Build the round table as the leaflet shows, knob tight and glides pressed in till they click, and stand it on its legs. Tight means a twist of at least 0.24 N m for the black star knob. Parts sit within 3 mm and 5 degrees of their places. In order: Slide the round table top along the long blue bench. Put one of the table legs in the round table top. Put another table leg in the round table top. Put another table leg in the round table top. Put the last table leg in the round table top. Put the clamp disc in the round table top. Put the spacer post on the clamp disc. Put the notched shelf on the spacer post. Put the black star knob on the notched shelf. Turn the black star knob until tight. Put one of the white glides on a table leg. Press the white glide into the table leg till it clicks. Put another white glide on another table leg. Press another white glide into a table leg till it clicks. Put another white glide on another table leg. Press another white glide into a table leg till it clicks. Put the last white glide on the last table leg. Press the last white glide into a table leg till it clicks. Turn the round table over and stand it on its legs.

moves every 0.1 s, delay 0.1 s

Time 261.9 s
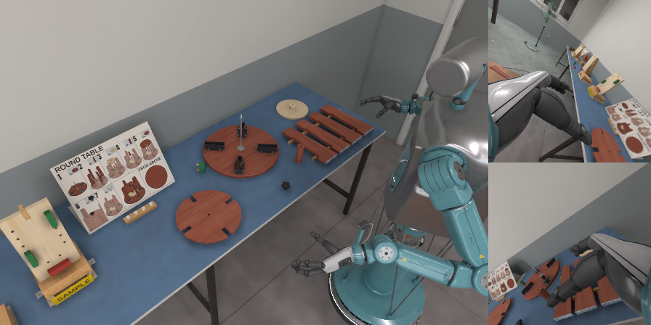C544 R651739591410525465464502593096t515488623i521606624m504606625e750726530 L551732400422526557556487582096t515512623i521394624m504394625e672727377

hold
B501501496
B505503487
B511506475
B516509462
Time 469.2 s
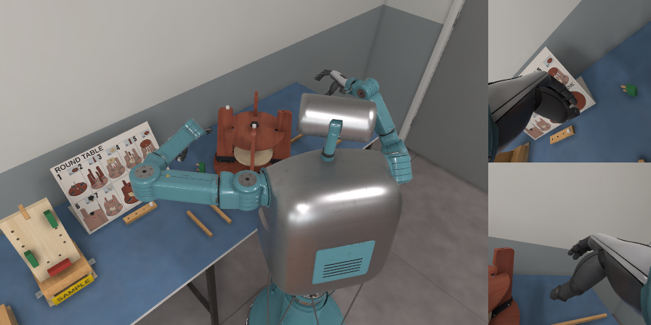C544 R587708584441574531487453587081t515498624i521595626m504594625e655737513 L442749520500600498577498436008t515465624i521443625m504441625e432699438

L539465520499510501500
L539465519500510501500
L539465519500510501500
L540466519500511501500e514482533
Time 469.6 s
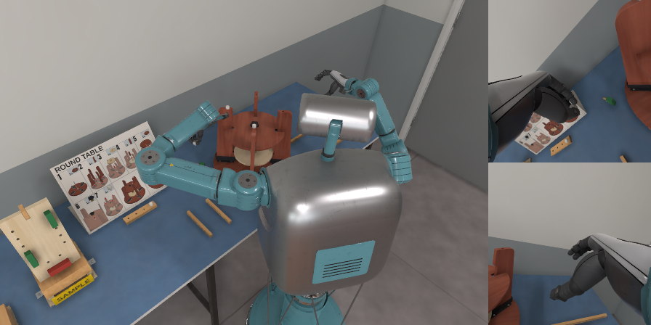C544 R587708584441574531487453587081t515498624i521595626m504594625e655737513 L459734529499600498567499426008t515465624i521443625m504441625e434694451

L541466519500511501500e516479532
L542467518500511501500
L543470518500510500500
L544473519501511500500
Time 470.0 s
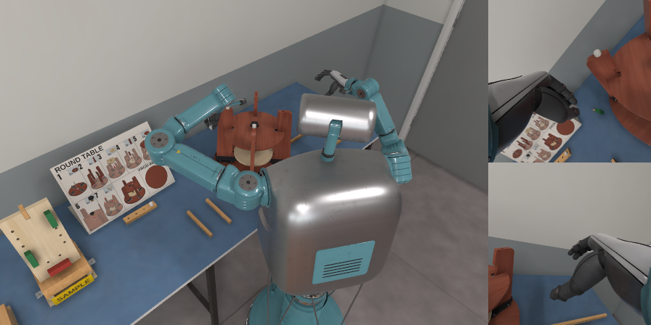C544 R587708584441575531487453587081t515498624i521595626m504594625e655737513 L476720537497600498555500416008t515465624i521443625m504441625e441686465

L546476520501511499500
L547480521500511499500
L549484521500511499500e530487528
L550489520501511499500e531488526
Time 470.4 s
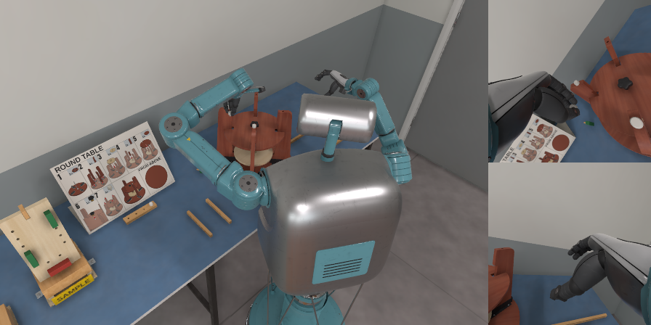C544 R587708584441575531487453587081t515498624i521595626m504594625e655737513 L497709546497600498539500408008t515465624i521443625m504441625e455679481

L551493519501511498500e532492525
L552497519500511498500e532495523
L552498519500511498500
L553500518501511499500
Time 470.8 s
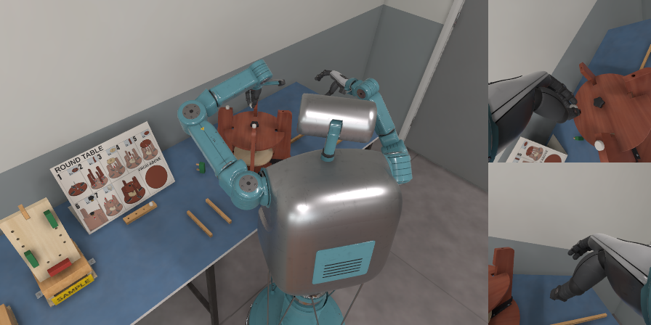C544 R587708584441575531487453587081t515498624i521595626m504594625e655737513 L519706554499600499524499403008t515465624i521443625m504441625e469676491

L553503516501511499500t501489497i499506498m500506498
L551507515501511499500t501488496i499507497
L546511513501510499500m500506497
L531519508501507499500t501488496e519508509
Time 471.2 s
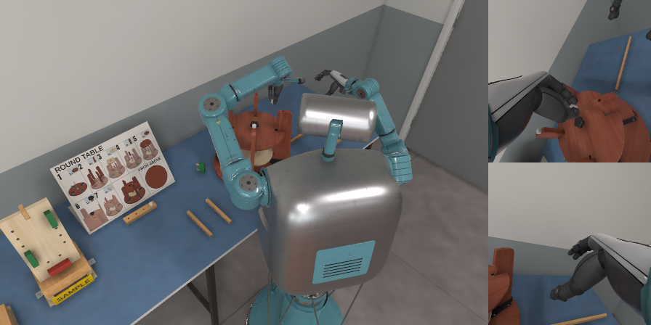C544 R587708584441575531487453587081t515498624i521595626m504594625e655737513 L538707560499600499510499401007t515465624i521443625m504441625e481677497

L515526504e506510505
L504519501
L501508501t500492498i500504499m501505498
hold
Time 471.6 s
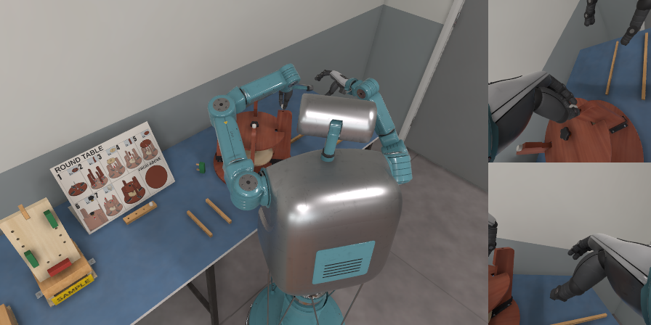C544 R587708584441575531487453587081t515498624i521595626m504594625e655737513 L547716563500600500504500400007t515465624i521444625m504442625e486681500

hold
Lt500491497
L500501500
L500503501
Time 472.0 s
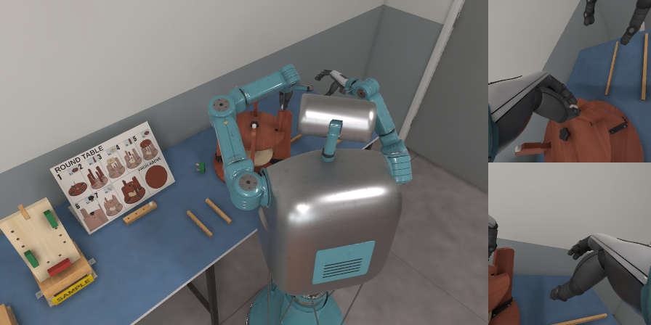C544 R587708584441574531487453587081t515498624i521595626m504594625e655737513 L547716563500600500504500400008t515465625i521443625m505441625e486681500

L500504501
L500505501
L501505500
L500504500
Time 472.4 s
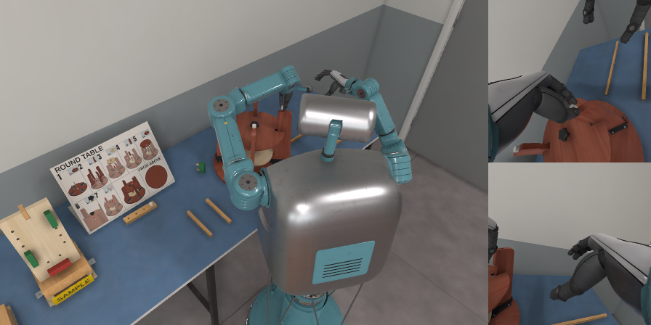C544 R587708584441574531487453587081t515498624i521595626m504594625e655737513 L547717563500600500504500400008t515465624i521443625m505441625e486682500

L500504500
L500505500
L500504500
hold
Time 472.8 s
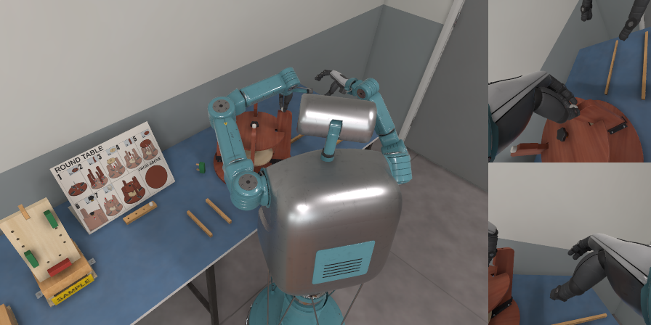C544 R587708584441574531487453587081t515498624i521595626m504594625e655737513 L547719563500600500504500400008t515465624i521443625m505441625e486682500

hold
hold
Lt500496499i500502499m500502499
Lt500499500i500500501m500501500
Lt500501500i500499500m500499500
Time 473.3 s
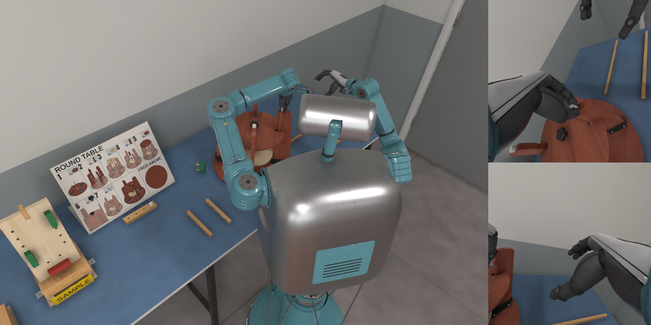C544 R587708584441574531487453587081t515498624i521595626m504594625e655737513 L547719563500600500504500400009t515466624i521443625m504441625e486683500

Lt500501500i500498500m500498500
Lt500502500i500497500m500498500
Lt500502500i500497500m500497500
Lt500504500i500496500m500497500
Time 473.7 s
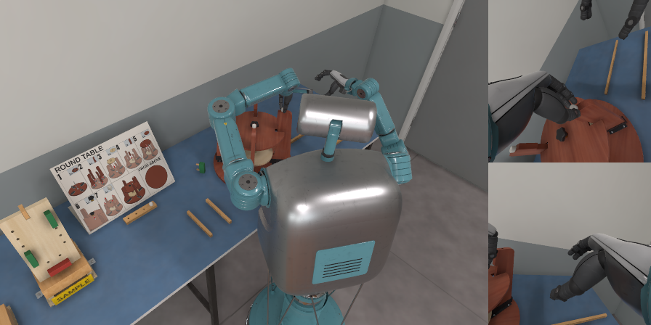C544 R587708584441574531487453587081t515498624i521595626m504594625e655737513 L547719563500600500504500400013t515468625i521440625m504439625e486683500

Lt500503500i500496500m500497500
hold
hold
hold
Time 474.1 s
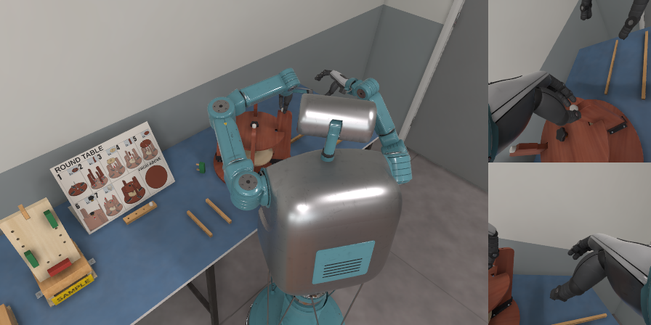C544 R587708584441574531487453587081t515498624i521595626m504594625e655737513 L547719563500600500504500400020t515471625i522436625m504436625e486683500

hold
L500496500
L500488500
L499486504
L497492510
L496500513
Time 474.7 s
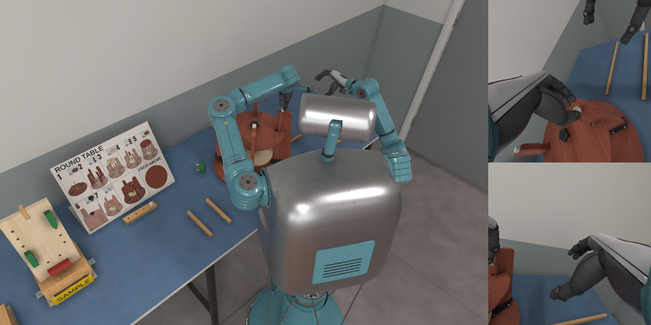C544 R587708584441574531487453587081t515498624i521595626m504594625e655737513 L547716563500600500504500400020t515471625i522436625m504436625e487681500

L497505510
L498507506
L499508502
L500510500
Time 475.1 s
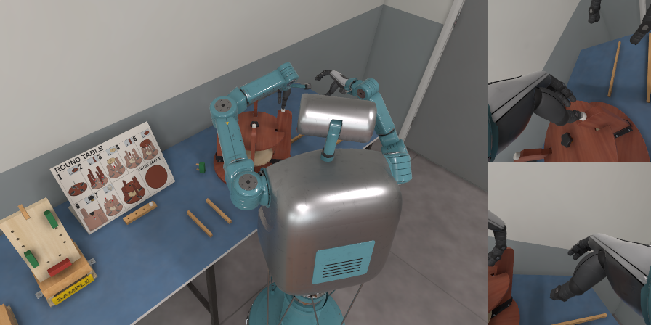C544 R587708584441574531487453587081t515498624i521595626m504594625e655737513 L546717568500600500504500400020t515471625i522436625m504436625e488682501

L500513500t500499500
L499514501
hold
L499514502500500501500
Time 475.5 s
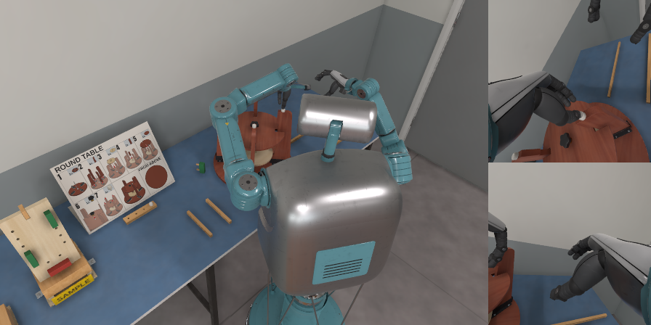C544 R587708583441574531487453587081t515498624i521595626m504594625e655737513 L546717567501600500504500400019t515470624i522436625m504436625e488683501

hold
Lt501501500
L499511501
L498499501
L495486500
L480479493501501499500e480489491
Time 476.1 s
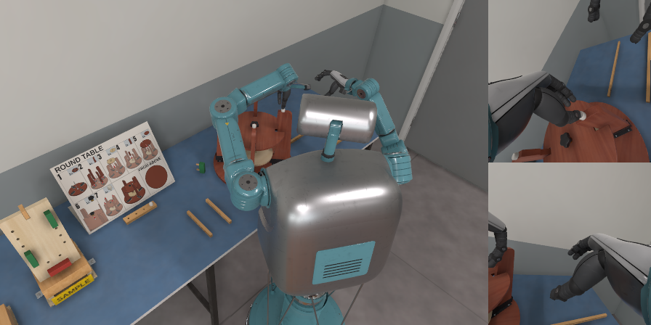C544 R587708584441574531487453587081t515498624i521595626m504594625e655737513 L546717567500600499504499400020t515471624i522436625m504436625e488683501

L462480484502502497500e458493483
L450487480502502496500e448500478
L448494479501501496500e448505474
L450499477500501497500
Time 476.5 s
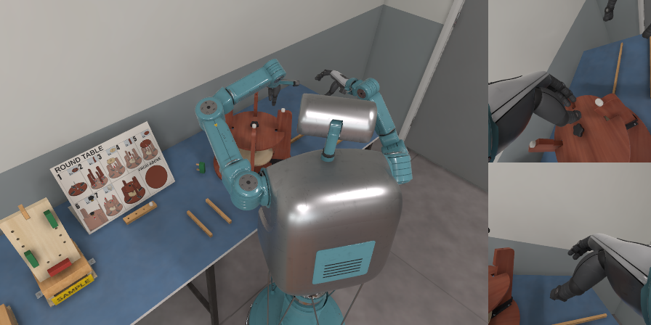C544 R587708584441574531486453587081t515498624i521595626m504594625e655737513 L532710562504600502502502400020t516471624i522436625m504436625e474680495

L451503473500502497500
L451509472500501497500
L453514472
L456519472499500498500
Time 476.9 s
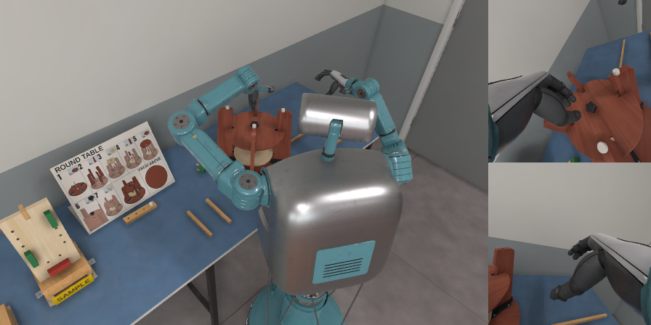C544 R587708584441574531487453587081t515498624i521595626m504594625e655737512 L512711552508600503500503400020t516471624i522436625m504436625e453686481

L456523474
L456526476498500499500e472514456
L456527478
L457528480498499500500
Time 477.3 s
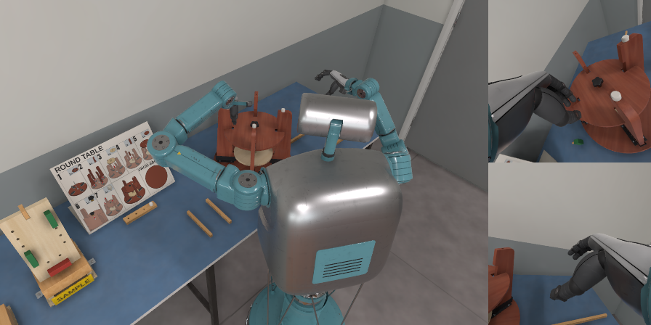C544 R587708584441574531486453587081t515498624i521595626m504594625e655737513 L491721540511599502500502400020t516471624i522436625m504436625e437694459

L456529481498498500500
L456530482
L456530482499498500500
L457530481499498501500
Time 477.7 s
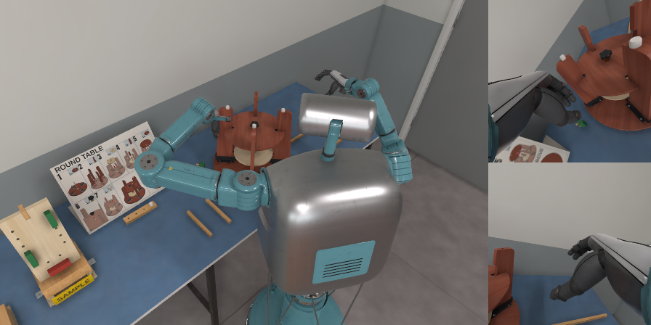C544 R587708584441574531487453587081t515498624i521595626m504594625e655737513 L475732532511599500502500400020t516471624i522436625m504436625e433698446

L457530480499497501500
L458531480499497501500
L458531480499497501500
L458530480499497501500
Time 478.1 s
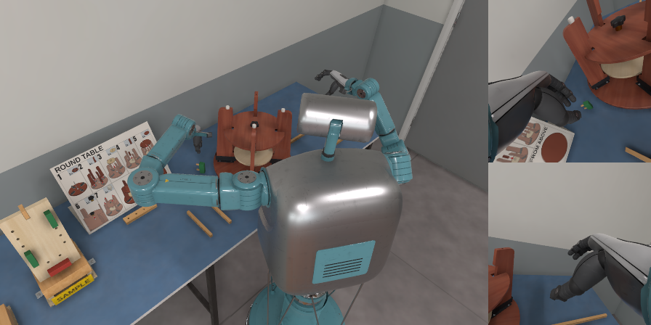C544 R587708584441574531487453587081t515498624i521595626m504594625e655737513 L455746523510600499506499400020t516471624i522436625m504436625e431700428

L458530479499497502500
L459531478500497502500
L459531477500497502500
L459531476500497502500
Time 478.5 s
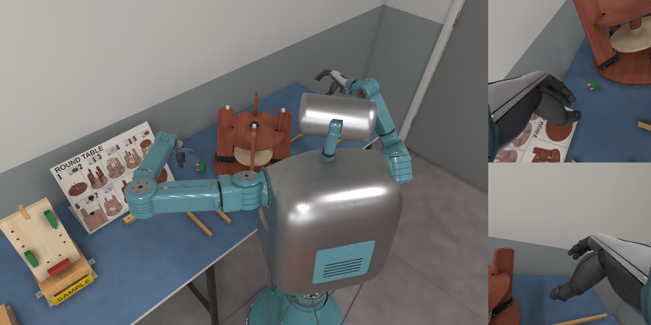C544 R587708584441574531487453587081t515498624i521595626m504594625e655737513 L440757516508600499510498400020t516471624i522436625m504436625e432700420

L460530476500496503500
L461531476500496503500
L462531475500496503500
L463532475501495503500
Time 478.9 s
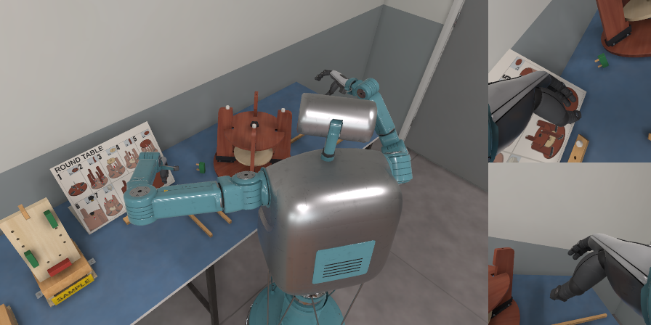C544 R587708584441574531487453587081t515498624i521595626m504594625e655737513 L421772504504600499515499401020t516471624i522436625m504436625e433699414

L467533478501495504500
L477536484
L488536492
L495524497500499501500
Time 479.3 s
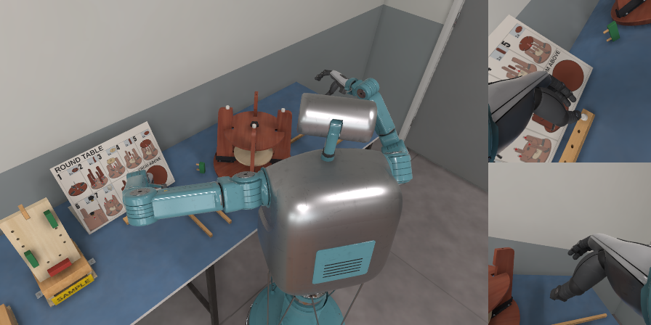C544 R587708584441574531487453587081t515498624i521595626m504594625e655737513 L409784497501600500520500402020t516471624i522436625m504436625e433700414

L498509499
hold
hold
hold
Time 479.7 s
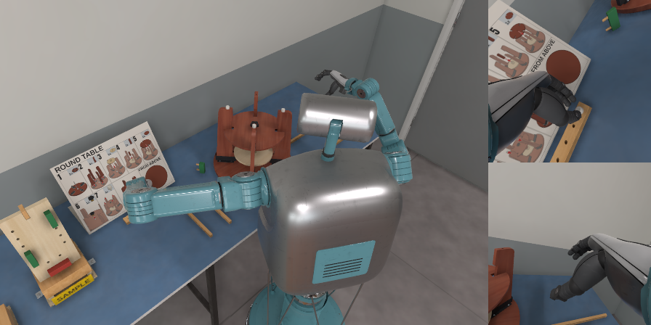C544 R587708584441574531487453587081t515498624i521595626m504594625e655737513 L408791496500600500521500402020t516471624i522436625m504436625e432702417

L501506500
L500512500
L500514500
L500511500
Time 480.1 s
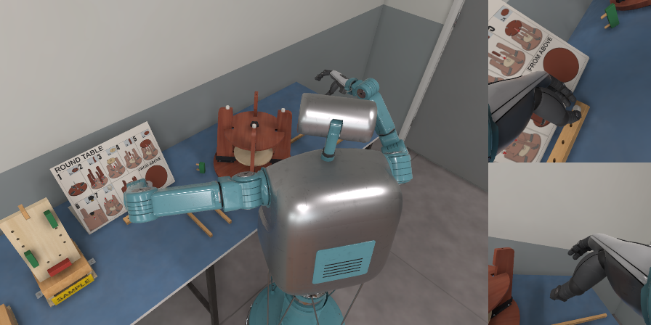C544 R587708584441574531487453587081t515498624i521595626m504594625e655737513 L408794496500600500521500402020t516471624i522436625m504436625e432703419

L500506500
hold
Li500499500
Lt500498500i500502500m500503500
Lt500496500i500504500m500505500
